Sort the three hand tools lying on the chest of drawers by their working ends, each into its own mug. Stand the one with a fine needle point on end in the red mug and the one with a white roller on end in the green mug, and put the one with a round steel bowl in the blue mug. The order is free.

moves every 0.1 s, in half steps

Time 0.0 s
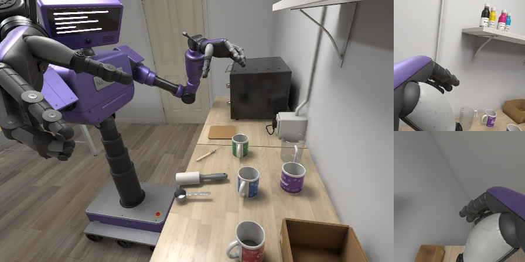C529 R447528342585552488475519405168t526482716i537682718m507683719r478684713l451681680e289519333 L526554518501560420410535526168t526518716i537318718m507317719r478316713l451319680e465627641

R496500501 L498498500
L496498501
L496498501
Re515470504 Le491502497
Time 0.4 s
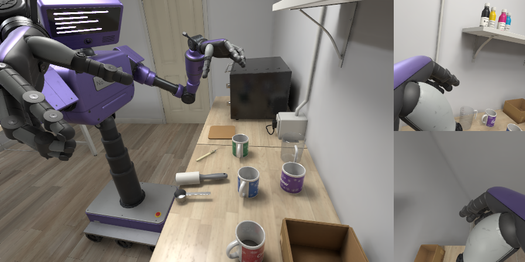C529 R447528342585552488475519405168t526481716i537682718m507683719r478684713l451681680e289519333 L526555518501560420410535526168t526518716i537318718m507317719r478316713l451319680e465627641

R494500499e514468502 Le489498498
Re514464502 Le486498500
Re514462502 L496502501e484498501
Re514460502 Le482496501
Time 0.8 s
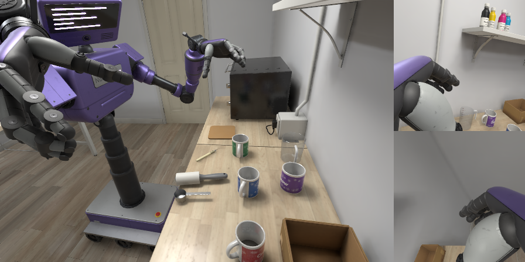C529 R447528342585552488476519405168t526481716i537682718m507683719r478684713l451681680e290518332 L526554518500560420410535526168t526518716i537318718m507317719r478316713l451319680e462626642

R491500497e512458500 Le480494501
Re512456500 Le478492501
R491500495e512454500 Le478490501
R491500495e512450500 Le476488502
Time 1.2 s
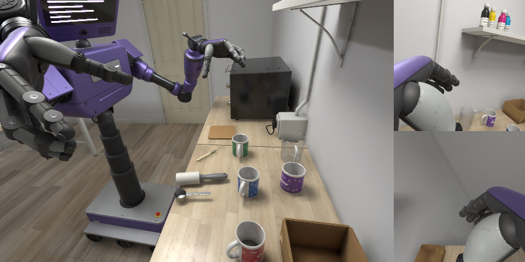C529 R447528342585552488476519405168t526481716i537682718m507683719r478684713l451681680e290517330 L526554518501560420410535526168t526518716i537318718m507317719r478316713l451319680e458624644

R489500496e510448500 Le474486502
Re508442501 Le474484504
R487502496500502502500e509440503 Le474484504
R487500494e511440502 Le474484502
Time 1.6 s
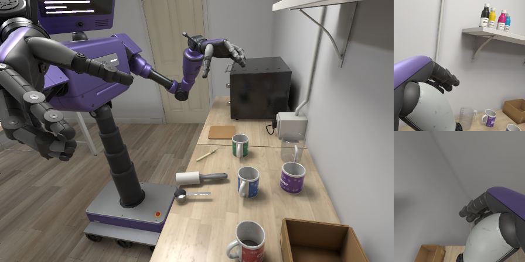C529 R447528342585552488476518405168t526481716i537682718m507683719r478684713l451681680e289512329 L526554518500560420410535526168t526518716i537318718m507317719r478316713l451319680e452621646

Re512448498 Le474482502
R487498496e517458495 Le474480502
Re523472490 Le476478502
R489498498500500500500e526482488 Le476478500
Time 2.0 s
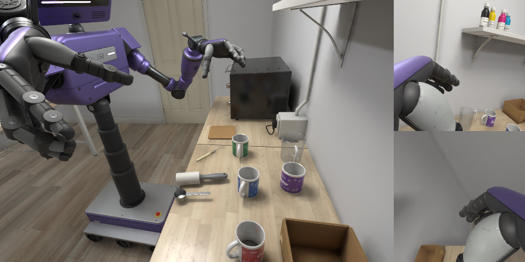C529 R447528342585552488475519405168t526481716i537682718m507683719r478684713l451681680e288504329 L526554518500560420410535526168t526518716i537318718m507317719r478316713l451319680e446617648

R491498497e528484487 Le476478500
Re534490484 Le478476499
Re538496482 Le478476499
Re539502480 Le480474499
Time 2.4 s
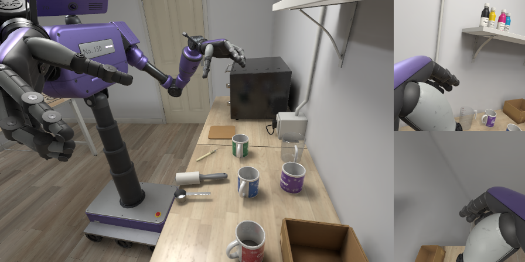C529 R446528342585551488475519405168t526481716i537682718m507683719r478684713l451681680e285492331 L526555518500560420410535526168t526518716i537318718m507317719r478316713l451319680e439613649

R494496499e543508477 Le480474499
Re545512475 Le482472499
Re547514474 Le481472497
R496496501e547516474 L496496501e481472497
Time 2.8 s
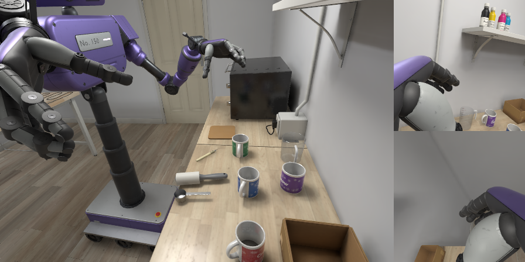C529 R446528342585551488475519405168t526481716i537682718m507683719r478684713l451681680e285482331 L526555518500560420410535526168t526518716i537318718m507317719r478316713l451319680e433608651

Re547524474 Le487474496
Re545534475 Le493478495
R496496499e543542475 Le497482494
Re543544475 L498494500e499484492
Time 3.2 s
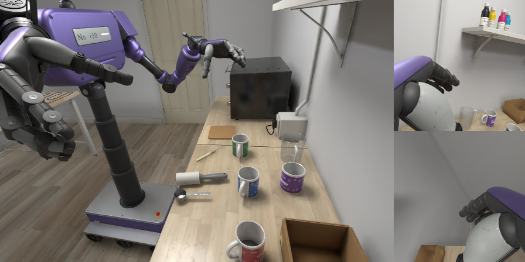C529 R447528342585552488475519405168t526481716i537682718m507683719r478684713l451681680e286476330 L526555518500560420410535526168t526518716i537318718m507317719r478316713l451319680e429604652

R496494499500500502500 Le503486491
hold
R496496499
hold
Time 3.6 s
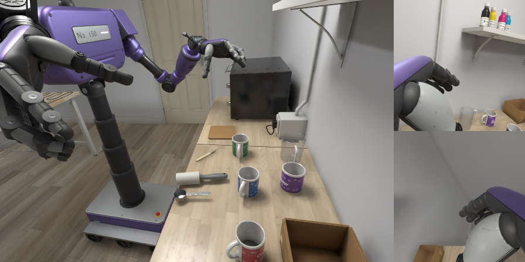C529 R447528341584553488474519405168t526481716i537682718m507683719r478684713l451681680e287475330 L526555518500560420410535526168t526518716i537318718m507317719r478316713l451319680e428603652

R496496499
hold
hold
hold
